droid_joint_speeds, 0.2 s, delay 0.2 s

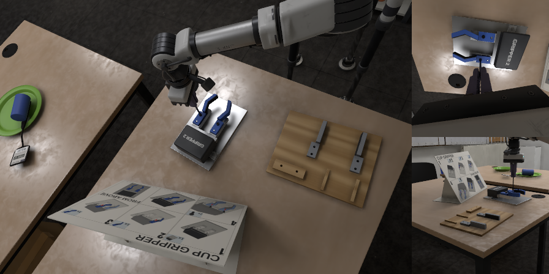R joints 5 113 106 78 64 82 -169, 679 -402 143, 0 2 -100, 100 3 0, 4. Torso joints 528. Camera 1023 -122 821, -32 -28 -90, -25 94 -21

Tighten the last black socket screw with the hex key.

[-0.06, -0.14, -0.20, 0.04, 0.20, 0.10, 1.93, 1.00, 0.000]
